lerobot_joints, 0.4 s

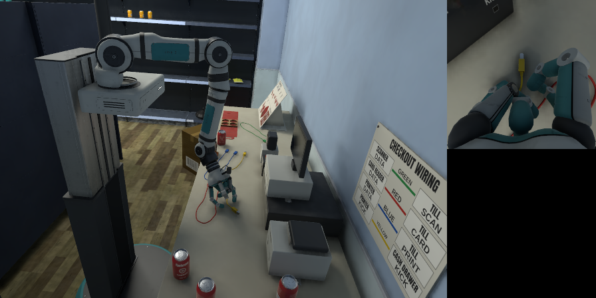R joints -19 82 109 54 -51 157, 491 -21 27, 51 -49 -71, -82 -2 -58, 45, tips 0 30 97, 25 -8 108, 20 27 143, 16 -23 62, -32 -11 145. Torso joints 981. Base. Camera 507 -940 760, -5 88 -46, 99 9 5
{"j1.pos": -18.5, "j2.pos": 81.9, "j3.pos": 108.8, "j4.pos": 54.3, "j5.pos": -50.7, "j6.pos": 156.8, "grip.pos": 29, "thumb_x.pos": 0.0, "thumb_y.pos": 29.6, "thumb_z.pos": 97.3, "index_x.pos": 25.2, "index_y.pos": -8.3, "index_z.pos": 108.3, "middle_x.pos": 19.9, "middle_y.pos": 27.2, "middle_z.pos": 143.3, "ring_x.pos": 16.4, "ring_y.pos": -23.1, "ring_z.pos": 61.7, "little_x.pos": -32.4, "little_y.pos": -10.8, "little_z.pos": 144.7, "t1.pos": 981.2, "forward.pos": 0.0, "left.pos": 0.0, "turn_left.pos": 0.0}

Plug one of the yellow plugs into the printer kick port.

{"j1.pos": -16.2, "j2.pos": 82.8, "j3.pos": 106.7, "j4.pos": 53.5, "j5.pos": -50.3, "j6.pos": 155.2, "grip.pos": 29, "thumb_x.pos": 0.0, "thumb_y.pos": 31.6, "thumb_z.pos": 90.2, "index_x.pos": 25.4, "index_y.pos": -8.5, "index_z.pos": 108.7, "middle_x.pos": 18.9, "middle_y.pos": 26.2, "middle_z.pos": 142.3, "ring_x.pos": 16.4, "ring_y.pos": -23.1, "ring_z.pos": 63.9, "little_x.pos": -29.7, "little_y.pos": -9.3, "little_z.pos": 143.3, "t1.pos": 981.2, "forward.pos": 0.0, "left.pos": 0.2, "turn_left.pos": 0.0}
